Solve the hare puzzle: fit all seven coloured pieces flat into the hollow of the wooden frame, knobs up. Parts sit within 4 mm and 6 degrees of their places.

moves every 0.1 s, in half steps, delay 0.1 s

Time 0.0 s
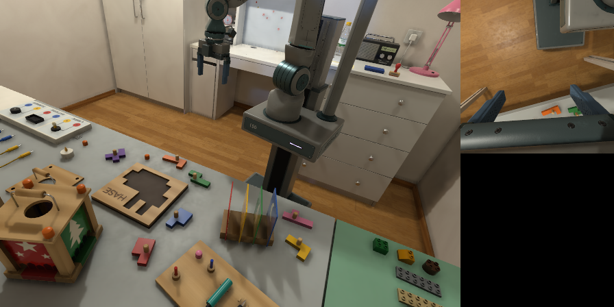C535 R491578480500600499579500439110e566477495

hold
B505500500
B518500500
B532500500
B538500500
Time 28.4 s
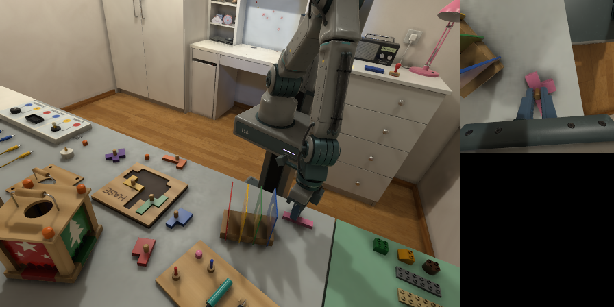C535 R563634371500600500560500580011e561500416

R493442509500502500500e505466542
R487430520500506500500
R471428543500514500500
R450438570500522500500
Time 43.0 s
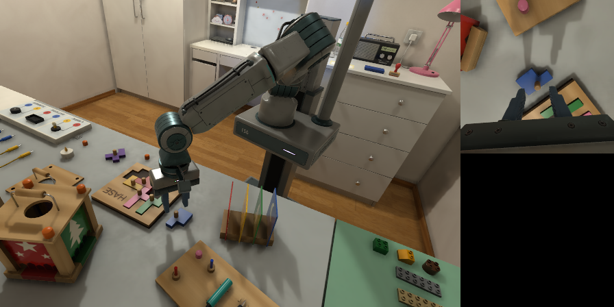C535 R478628363500600500413500451040e545525397

R498538499
R497530500e497518490
R500516500e501512493
R500506500e501504498
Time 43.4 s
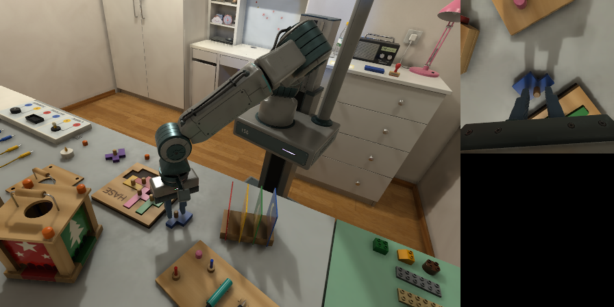C535 R477635363500600500413500451026e544529394

hold
hold
hold
hold
R500500500500500500474
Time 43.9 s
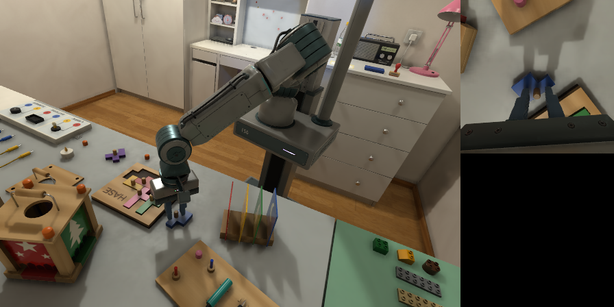C535 R477635363500600500413500451026e544529395

hold
hold
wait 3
R500484500
R500464500500498500500
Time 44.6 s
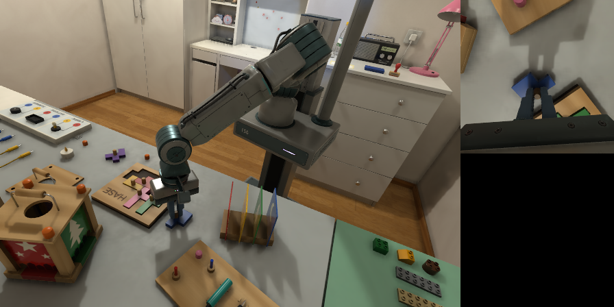C535 R478635363500600500413500451011e544528395

R500444503500492500500
R498436506500480500500
R493442509498460499500
R489454514501440498500
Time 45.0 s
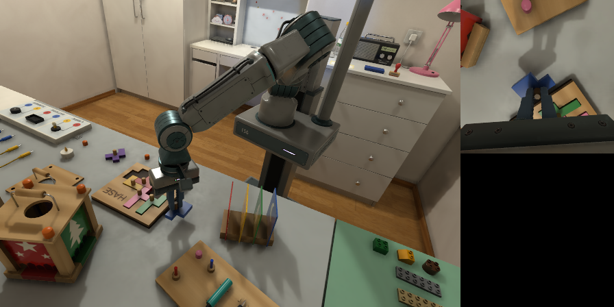C535 R477623364500600500419500442011e545520400

R486470517501428498500e483472522
R486482517500422500500
R487492520500420500500
R485494522501420498500
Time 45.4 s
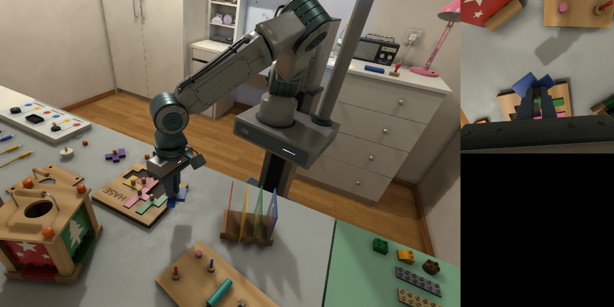C535 R474618367500600500460500409011e540514405

R485498519501420498500
R486500517500420500500
R486500517498420499500
R487500520501420498500e475486521
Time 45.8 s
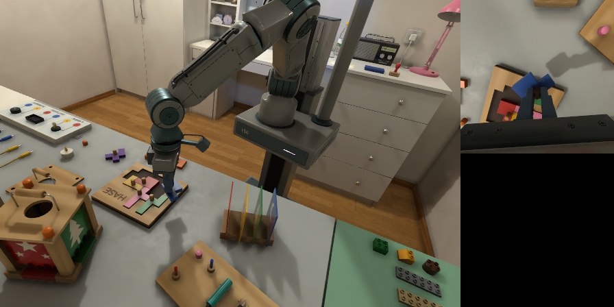C535 R471617371500600500517500402011e533510410

R487500520501420498500e477488520
R488500518500420500500e474488523
R485498519500420500500e472488526
R485498519500420500500e472488526
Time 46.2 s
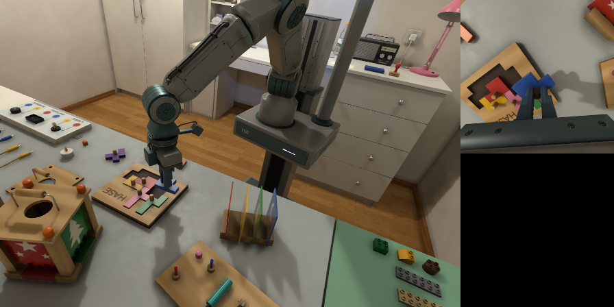C535 R469617376500600500569500428011e528508415

R486500517500420500500e472488526
R488502518501420498500e472490526
R487500520501420498500e472492526
R487500520498420499500e474492526
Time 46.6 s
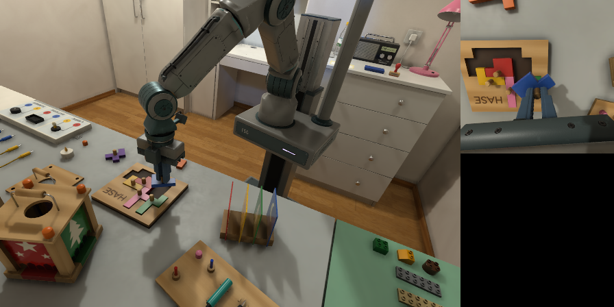C535 R466617379500600501598500479011e522506420

R488504518498422499500e473494524
R486508517500424500500
R488512516500434500500
R491516511500448500500
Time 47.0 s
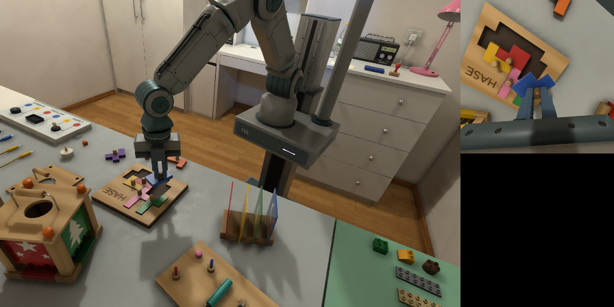C535 R463619383500600500594500534011e516505425

R495522506500468500500
R498526503500486500500
R502518501
hold
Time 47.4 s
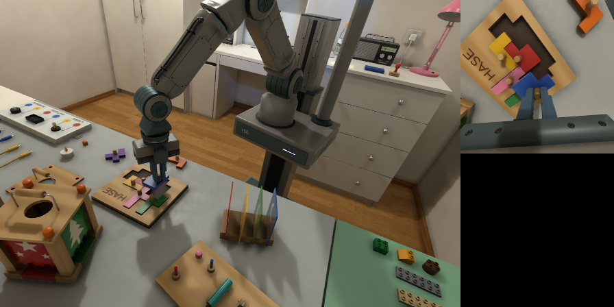C535 R462623384500600500585500553011e513507425

R500500500
hold
R500502500
R503508502
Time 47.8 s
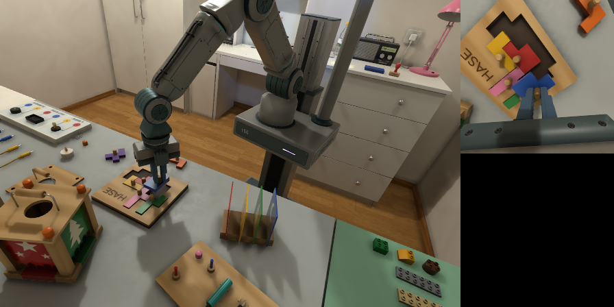C535 R462624384500600500585500552011e513507425

R506516502500498500500
R504522501
R502524501
R500522500
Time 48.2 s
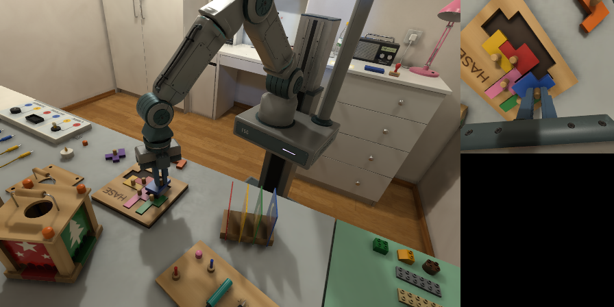C535 R463628385500600500585500553011e512508424

R500518500
R500516500
R500516500
R501514498
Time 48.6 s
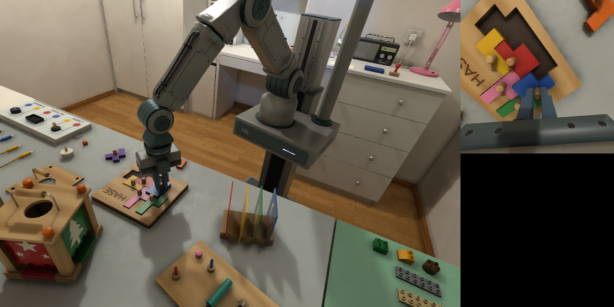C535 R463632385500600500585500553011e511510423

R501512498
R500508500
hold
R500502500
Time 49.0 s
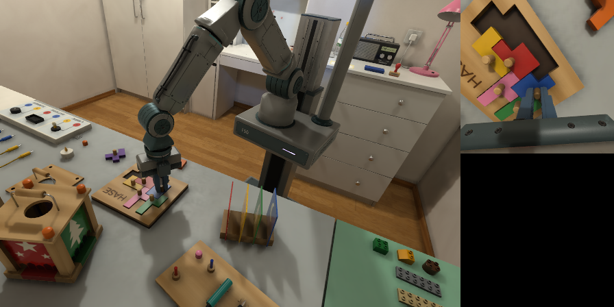C535 R463633385500600500585500553011e510511423

hold
R500502500500500500510
hold
hold
hold
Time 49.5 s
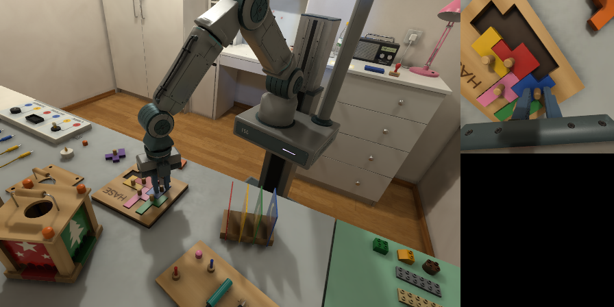C535 R463634385500600500585500553021e510511423

hold
hold
R500482500
R499464502500502500519
R492456507500510500500
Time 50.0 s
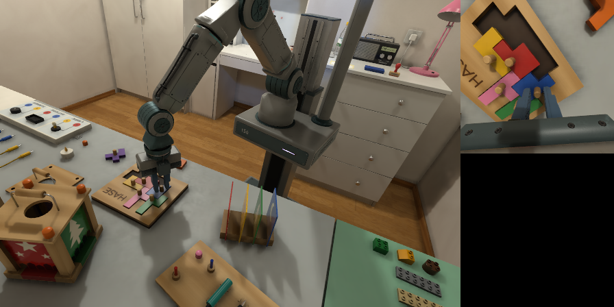C535 R463630385500600500585500553035e511509424

R483458515500522500500
R469466526500540500500
R456476539500558500500
R444486548500570500500e493506499
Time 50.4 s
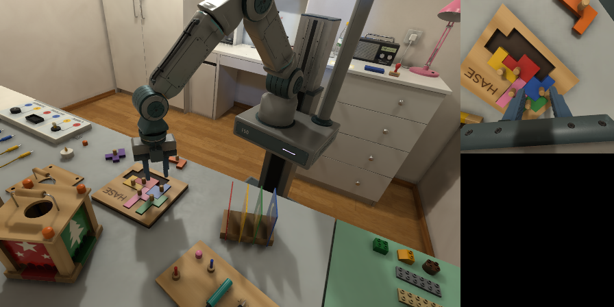C535 R457623390500600499596500527040e512506427

R441492552500576500500
R438496553502580501500
R436500554502580501500
R438502553500580500500
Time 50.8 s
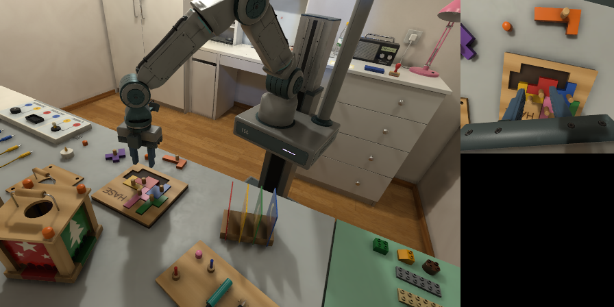C535 R443622401500600500595500470040e508509426

R439500554500580500500
R439500554500580500500
R438500553500580500500
R438500553500580500500
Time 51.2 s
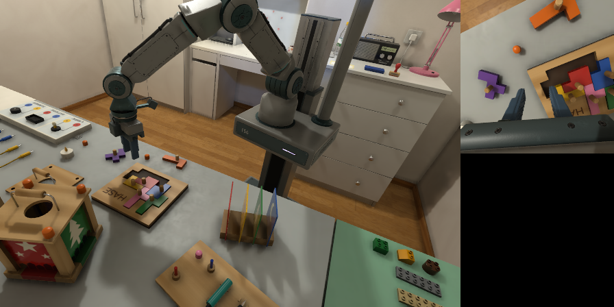C535 R430622412500600500562500422040e502515427

R439502554502580501500
R441504552502578501500e468538498
R444508548500572500500e467540500
R453512540499560502500
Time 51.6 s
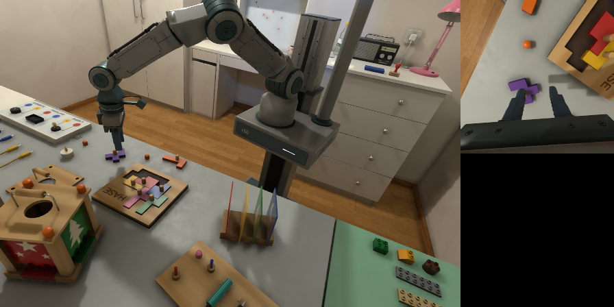C535 R418622423501600500511500401040e495523427

R464516533499548502500
R479522519500528500500
R490526510502512501500
R497518500502504501500
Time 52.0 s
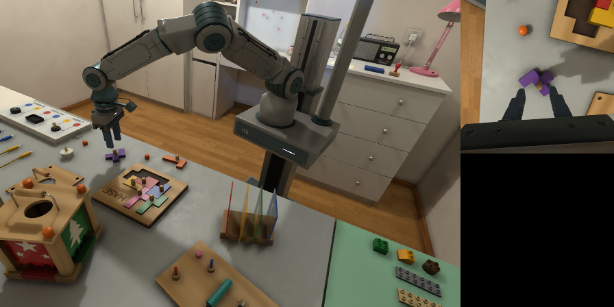C535 R412627428500600500487500401040e490528428

hold
hold
hold
R498516496
R495532493500500500486
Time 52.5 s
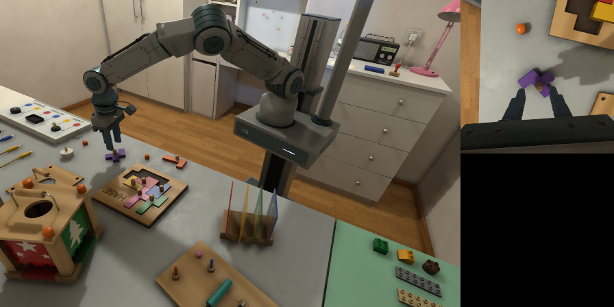C535 R412628428500600500486500401040e490529427

R495538496
R497532500
R500518500
hold
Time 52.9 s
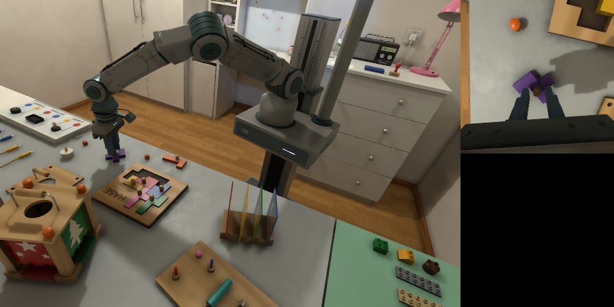C535 R411635427500600500486501401026e488534427

hold
hold
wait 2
R500500500500500500474
hold
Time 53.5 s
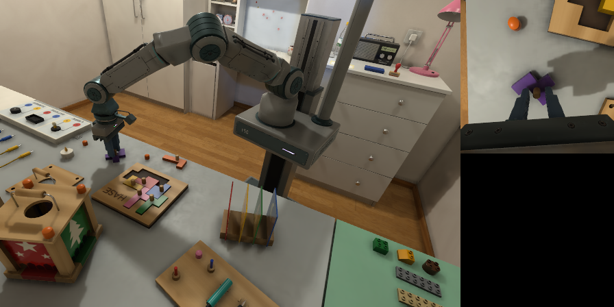C535 R411635427500600500486500401012e488533427

hold
hold
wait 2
R500484500
R502464501500498500500
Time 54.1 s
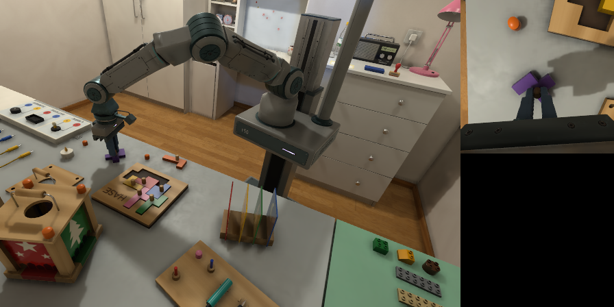C535 R411634427500600500486500401011e488533427

R504444498500492500500
R508436493500482500500
R516440482498462499500
R526452477498442499500e526462503
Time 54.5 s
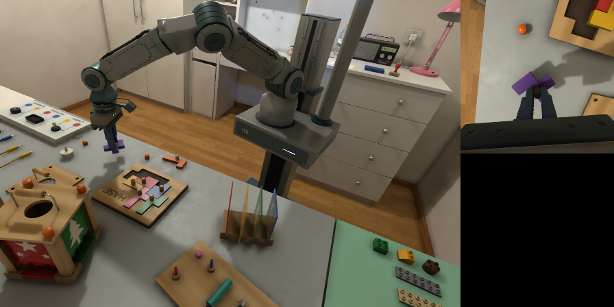C535 R413622425500600500501500400011e492525428

R532470472500428500500
R535482469501422498500
R535490469501420498500
R535496469500420500500
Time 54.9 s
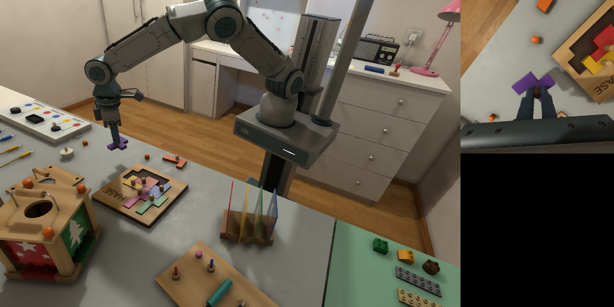C535 R420617419500600500554500416011e497518429

R535498469498420499500
R533498468498422499500
R533500468500422500500
R535500469500420500500
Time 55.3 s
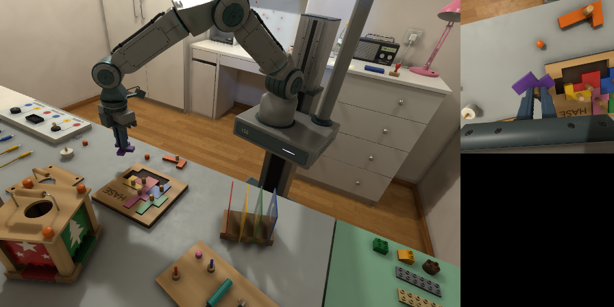C535 R428617412500600500591500459011e500513431

R535500469500420500500e513484506
R534502471498420499500e512486504
R536504467500422500500
R534506471500426500500
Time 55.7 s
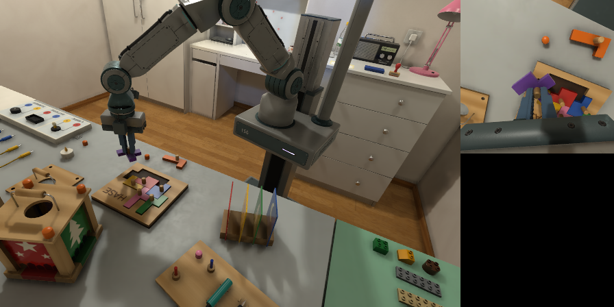C535 R435618406500600500599500517011e503509432

R528512474501436498500
R521516481500450500500
R513524490500470500500
R505526497498488499500
